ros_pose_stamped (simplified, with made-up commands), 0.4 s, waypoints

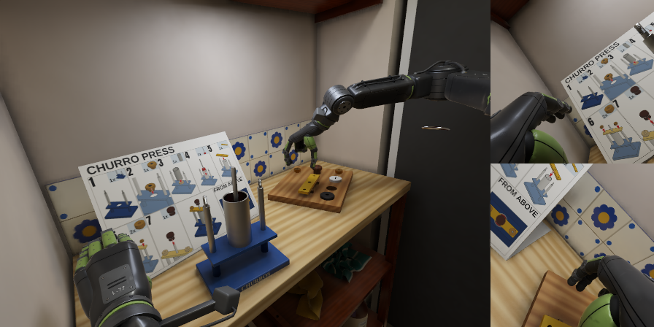R 521 -240 152, 1 1 -100, 99 13 1, 65, tips 15 7 124, 23 87 125, 6 87 125, -10 40 66, -21 39 59. L 510 318 132, 76 -14 -64, -63 11 -77, 96, tips 15 12 123, 21 -106 124, 4 -106 125, -13 -107 122, -28 -104 102. Base. Camera 143 383 407, 68 -66 -32, -72 -69 -9
right_pose: {position: {x: 0.5215, y: -0.2397, z: 0.1516}, orientation: {x: -0.660, y: -0.751, z: -0.007, w: 0.001}}
right_gripper: {position: 0.0651}
right_thumb: {thumb_x: 0.0155, thumb_y: 0.0067, thumb_z: 0.1244}
right_index: {index_x: 0.0233, index_y: 0.0866, index_z: 0.1251}
right_middle: {middle_x: 0.0061, middle_y: 0.0870, middle_z: 0.1249}
right_ring: {ring_x: -0.0104, ring_y: 0.0402, ring_z: 0.0657}
right_little: {little_x: -0.0214, little_y: 0.0387, little_z: 0.0593}
left_pose: {position: {x: 0.5104, y: 0.3177, z: 0.1318}, orientation: {x: -0.579, y: 0.696, z: -0.328, w: 0.270}}
left_gripper: {position: 0.0960}
left_thumb: {thumb_x: 0.0151, thumb_y: 0.0120, thumb_z: 0.1231}
left_index: {index_x: 0.0211, index_y: -0.1057, index_z: 0.1242}
left_middle: {middle_x: 0.0040, middle_y: -0.1062, middle_z: 0.1253}
left_ring: {ring_x: -0.0125, ring_y: -0.1069, ring_z: 0.1216}
left_little: {little_x: -0.0281, little_y: -0.1044, little_z: 0.1022}
base: {forward: 0.0000, left: 0.0000, turn_left: 0.000}

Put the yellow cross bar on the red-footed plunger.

right_pose: {position: {x: 0.5357, y: -0.3293, z: 0.0972}, orientation: {x: -0.621, y: -0.784, z: 0.001, w: 0.000}}
right_thumb: {thumb_x: 0.0155, thumb_y: 0.0069, thumb_z: 0.1241}
right_index: {index_x: 0.0233, index_y: 0.0868, index_z: 0.1251}
right_middle: {middle_x: 0.0060, middle_y: 0.0870, middle_z: 0.1247}
right_ring: {ring_x: -0.0104, ring_y: 0.0402, ring_z: 0.0650}
right_little: {little_x: -0.0211, little_y: 0.0387, little_z: 0.0595}
left_pose: {position: {x: 0.5107, y: 0.3175, z: 0.1317}, orientation: {x: -0.579, y: 0.696, z: -0.328, w: 0.270}}
base: {forward: 0.0000, left: -0.0001, turn_left: 0.000}
